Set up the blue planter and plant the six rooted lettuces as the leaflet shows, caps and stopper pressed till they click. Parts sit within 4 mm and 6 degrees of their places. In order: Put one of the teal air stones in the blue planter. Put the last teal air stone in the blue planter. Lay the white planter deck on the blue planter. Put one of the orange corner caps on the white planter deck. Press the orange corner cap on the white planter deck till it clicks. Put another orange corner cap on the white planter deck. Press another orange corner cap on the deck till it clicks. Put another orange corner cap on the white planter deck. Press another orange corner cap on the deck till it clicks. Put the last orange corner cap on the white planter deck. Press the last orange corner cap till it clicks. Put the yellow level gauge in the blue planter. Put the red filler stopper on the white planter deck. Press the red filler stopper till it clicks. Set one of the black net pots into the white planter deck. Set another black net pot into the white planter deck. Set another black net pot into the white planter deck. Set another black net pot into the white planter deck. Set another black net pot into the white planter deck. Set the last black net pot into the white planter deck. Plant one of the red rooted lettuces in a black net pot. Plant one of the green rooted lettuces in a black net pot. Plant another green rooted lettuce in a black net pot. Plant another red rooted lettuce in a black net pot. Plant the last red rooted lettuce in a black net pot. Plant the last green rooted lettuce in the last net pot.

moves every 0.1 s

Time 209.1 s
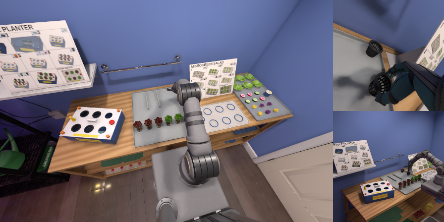C555 R535676415500600500556500583051t513508604i520572605m505571605e528581330 E487555

R501497500t500508500m500495499
R499484500t500510499
R494469498500499500500t500511499i499496500m500494499
R479463491500495500500t501512499i499495500
R463467483500492500500t501511499
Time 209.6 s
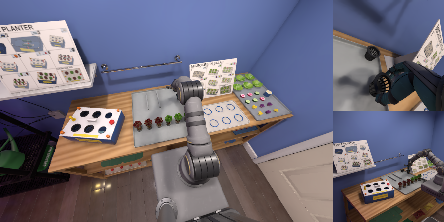C555 R533667414500600500554500584051t512508604i520572605m505571605e529575327 E487555

R449476478500489500500
R444483476500488500500
R442488475500487500500t500510499i500496500
R441489474500487500500t500509500m500495500e485486483
R441489474500487500500
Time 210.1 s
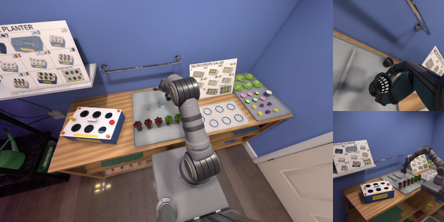C555 R507659403500600501537499593051t513508604i520572605m505571605e520565317 E487555

R442488474499487500500t500508500i500497500
R442488475499488500500t500509499
R442489475500488500500t500511499i499496500m500494499
R441489475500487500500i499495500
R441489474500487500500
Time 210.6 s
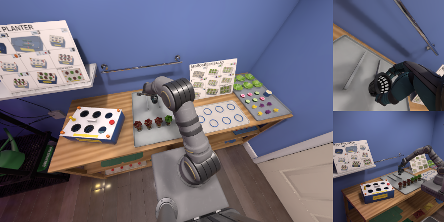C555 R480654391500600501518499598051t512508604i520572605m505571606e514562311 E487555

R441489475500487500500t501510500i500496500
R442489475500487500500t501509500
R442489475500487501500m500495499
R442488474499487501500
R442489474499487500500t500511499m500494499
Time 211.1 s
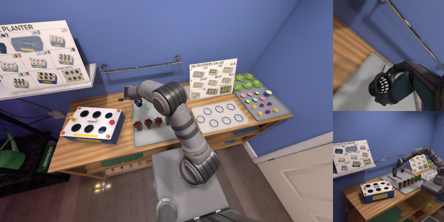C555 R452649379500600501497499600051t513507605i520572605m505571605e507563307 E487555

R442489475500487500500t500512499i499495500e484511499
R442489475500488500500e483514500
R442488475500488501500t500511499
R442488475500487501500
R442490475500487501500
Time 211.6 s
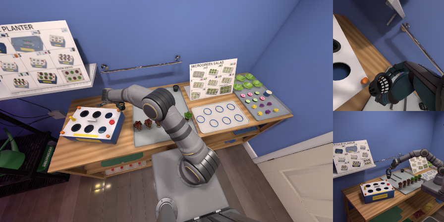C555 R425644367500600500477500597051t513508605i520572605m505571605e498569307 E487555

R443495475500487500500t500510499i500496500
R447503477501488500500m500495499
R463515484501492501500t500509499
R480523492500496501500t500509500i499497500
R494519498t500508500
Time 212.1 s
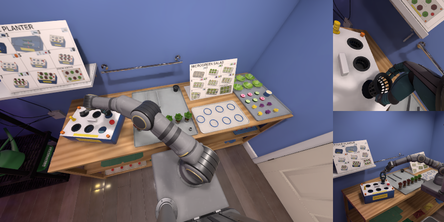C555 R404647358500600500462500593051t513508604i520572605m505571605e488582305 E487555

R499509500500499501500m500496500
Rt500509500i500497500m500495500
Rt501511499i500496500m500494499
Rt501512499i500495500
hold
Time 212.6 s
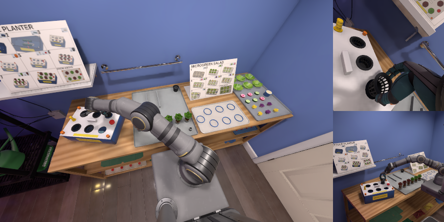C555 R404649358500600501461499592051t513508604i520572605m505571605e487583305 E487555

Rt500511499
hold
Rt500510500i499496500
Rt500509500m500495500
hold
R501500500t500511499m500494499
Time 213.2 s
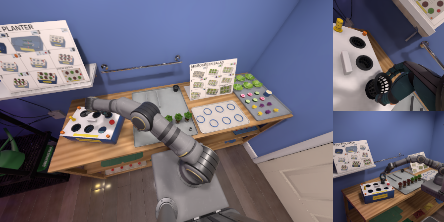C555 R404649358500600500461499592051t512508605i520572605m505571606e487583305 E487555

R501504500500500501500t500512499i500495500
R501509500500500502500
R500516501
R501522501501500501500t501511499
R501522500
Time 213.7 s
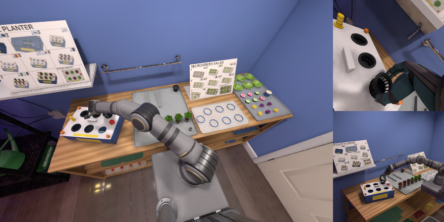C555 R404656358498600501461498592051t512508605i520572605m505571605e487585305 E487555

R501518500t501508500i500497500m500495500
R501510500t500503500i500499500m500498500
Rt500499500i500501500m500501500
Rt500499500m500501500
Rt500498500i500502500m500502500
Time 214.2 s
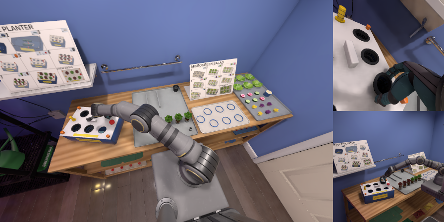C555 R404660358498600501461498592054t513506605i520573605m505573605e486587305 E487555

Rt500498500i500503500m500502500
Rt500494500i500505500m500506500
Rt500494500m500505500
Rt500494500m500503500
Rt500498500
Rt500501500
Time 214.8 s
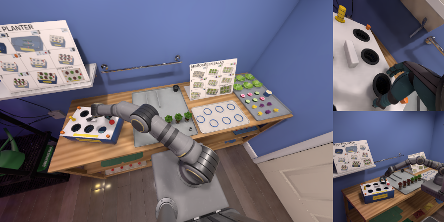C555 R404660358498600501461498592065t513500605i520578605m506578606e486587305 E487555

hold
Rt500501500
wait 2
R506489504500502501500
R514481510500504502500t500497500i500503500m500503500
R529483520500507504500
R543493529500510506500t500497500m500503500e523472509
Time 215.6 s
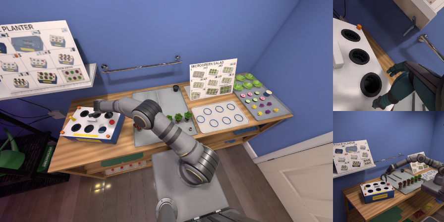C555 R410655363494600502467496594070t512498605i520581605m506580606e489581306 E487555

R551500534501512507500e524474509
R553502536501513507500
R552503535501513507500
R552503535500513507500
R552503535501513507500
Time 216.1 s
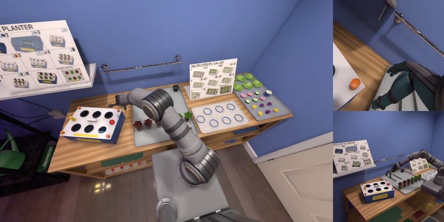C555 R434656379483598505488492599072t512497605i520581605m506581606e498571309 E487555

R552502535501513507500
R552502535501513506500
R552503535501513506500
R553503536501513507500
R553503536501513507500
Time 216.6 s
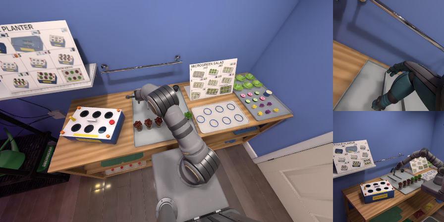C555 R457658396474596512509491599072t512497605i520581605m506581606e503569311 E487555

R552503535501513507500
R552503535501513507500
R551503535501513507500
R552503535501513507500
R552502535501513507500
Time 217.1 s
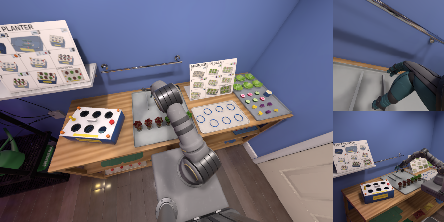C555 R481659412467592519531492595072t512497605i520581605m506581606e507572316 E487555

R552502535501513507500
R551502536501513507500
R551503536501513507500
R551503535502513507500
R552503535502513507500e539520521
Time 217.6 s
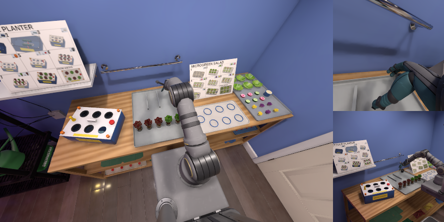C555 R504661428461588528551495586072t512497605i520581605m506581606e520578326 E487555

R551503535501513507500e543524520
R552504535501513507500e543529518
R548510533501512507500
R543517530502511506500
R531525521501508505500
